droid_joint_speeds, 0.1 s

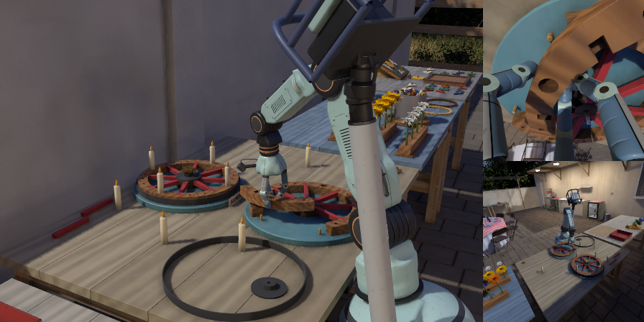R joints 26 8 111 -2 54 64, 346 -199 91, -9 -8 -99, 2 -100 8, 22, tips 0 -42 147, 6 5 146, -5 5 146. Torso joints 158. Base. Camera -299 1152 753, 46 -82 -34, -87 -49 1

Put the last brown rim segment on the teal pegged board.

[-0.10, -0.40, 0.70, -0.02, -0.30, 0.13, 0.87, 0.000, 0.000, 0.000, 0.000, 0.000, 0.000, 0.000, 0.000, 0.000, 0.000, 0.000, 0.000, 0.00]
